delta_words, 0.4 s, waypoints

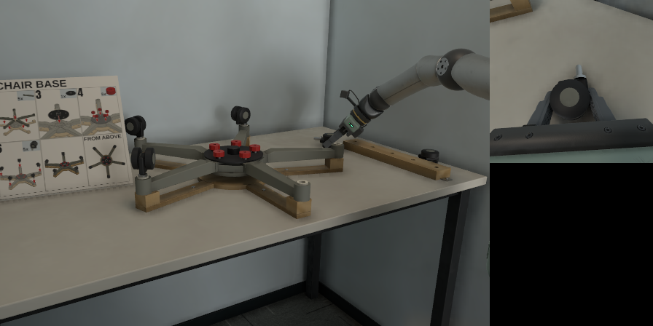R 284 408 1538, -67 71 23, 33 0 95, 51. Camera 427, 0 30 95, 100 -1 0

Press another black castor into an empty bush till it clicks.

R left 1 up 32 near 16 tipaway 3 ccw 2 tipright 6 close 10
